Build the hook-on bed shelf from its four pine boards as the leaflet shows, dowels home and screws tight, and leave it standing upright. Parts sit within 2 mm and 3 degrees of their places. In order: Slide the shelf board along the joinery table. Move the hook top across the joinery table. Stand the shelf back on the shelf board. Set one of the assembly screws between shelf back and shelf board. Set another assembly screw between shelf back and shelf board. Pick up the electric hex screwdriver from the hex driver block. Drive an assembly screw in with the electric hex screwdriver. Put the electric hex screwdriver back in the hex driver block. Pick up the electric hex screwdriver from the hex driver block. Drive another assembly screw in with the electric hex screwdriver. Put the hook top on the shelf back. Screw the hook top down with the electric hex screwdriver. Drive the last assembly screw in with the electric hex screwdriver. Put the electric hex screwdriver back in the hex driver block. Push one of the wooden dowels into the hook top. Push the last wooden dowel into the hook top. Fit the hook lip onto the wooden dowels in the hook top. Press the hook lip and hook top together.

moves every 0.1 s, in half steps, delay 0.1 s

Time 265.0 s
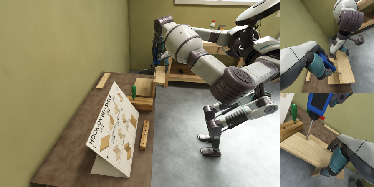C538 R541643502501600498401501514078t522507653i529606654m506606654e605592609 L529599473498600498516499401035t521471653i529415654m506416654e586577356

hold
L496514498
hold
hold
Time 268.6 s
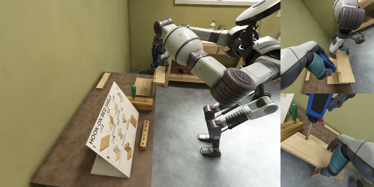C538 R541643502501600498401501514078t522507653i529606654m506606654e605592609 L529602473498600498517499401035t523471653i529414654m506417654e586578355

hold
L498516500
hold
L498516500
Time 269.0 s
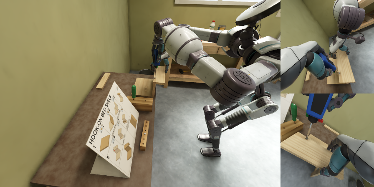C538 R541643502501600498401501514078t522507653i529606654m506606654e605592609 L529602473498600498517499402035t523471653i529414654m506417654e586578355

L498518500t493455482
hold
L498518500
L498518500
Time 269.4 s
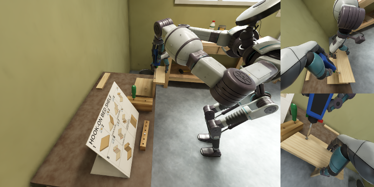C538 R541643502501600498401501514078t522507653i529606654m506606654e605592609 L529602473498600498517499402035t523471653i529414654m506417654e586578355

L498518500
L498518500
L498520500
Lt492455482
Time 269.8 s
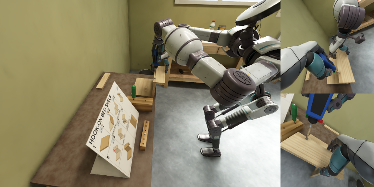C538 R541643502501600498401501514078t522507653i529606654m506606654e605592609 L529603473498600498518499402035t523471653i528414654m506417654e586579355

hold
L498520500
hold
hold
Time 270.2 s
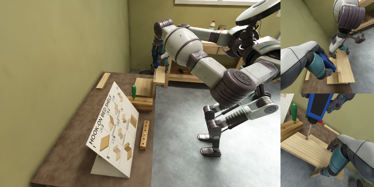C538 R541643502501600498401501514078t522507653i529606654m506606654e605592609 L529603473498600498518499402035t523471653i528414654m506417654e586579355

Lt491455482
hold
hold
hold
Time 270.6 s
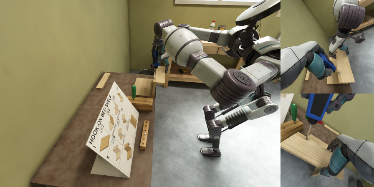C538 R541643502501600498401501514078t522507653i529606654m506606654e605592609 L529603473498600498518499402035t523471653i528414654m506417654e586579355

hold
Lt490455482
hold
hold
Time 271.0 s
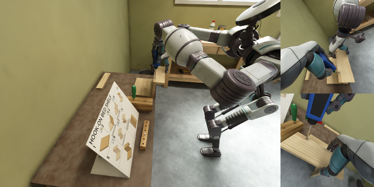C538 R541643502501600498401501514078t522507653i529606654m506606654e605592609 L529604473498600498518499402035t523471653i528414654m506417654e586579355

hold
Lt487455481i502533488
hold
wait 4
L498512500
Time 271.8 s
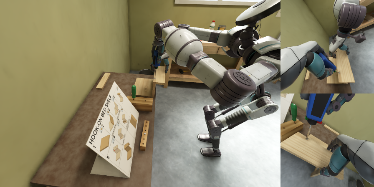C538 R541643502501600498401501514078t522507653i529606654m506606654e605592609 L529604473498600498519499402035t526470653i528413654m506418653e586579355

L498514500
hold
hold
L498516502
hold
L498518502
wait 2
L498518500
hold
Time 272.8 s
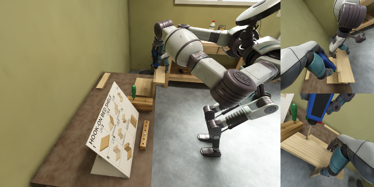C538 R541643502501600498401501514078t522507653i529606654m506606654e605592609 L529604473498600498519499402035t525470653i528413654m506418653e586579355

hold
hold
hold
L498514502500508498500
